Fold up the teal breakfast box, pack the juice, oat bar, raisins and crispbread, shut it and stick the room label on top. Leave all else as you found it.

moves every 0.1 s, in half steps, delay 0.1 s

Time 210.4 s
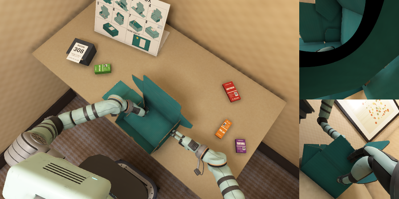C568 R525755303452578541441437550054t513506605i517573605m503572605e570703212 L488779348535577553418498557000t521466604i517457605m504464602e386743314

R512450468474508471500t500510500i500489500m500488500 L499496502480502513500t495480491i499514493
R504448469474504471500t500510500m500495500 L496496503479502512500t496482492m500504497
R492450471476502472500t500503500i500494500m500496500 L490496502479502512500t496483493
R478456476478500473500t500504500 L486496502480504513500i499513494m500503498
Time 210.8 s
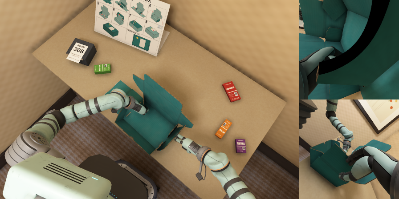C568 R527745296473592527433462564032t513516605i517562606m504561605e574680210 L487779348527587541418498558000t521467604i518457605m504464601e389740320

R461474483486498478500t500502499 L482494505480506513500
R447494494495498482500t500509498i500495499m500497499 L479492507480506513500t497483493
R440508499498498486500t500502500i501500500m500499500 L477492511483506512500
R443514503500498487500i500501500 L476492513487508509500
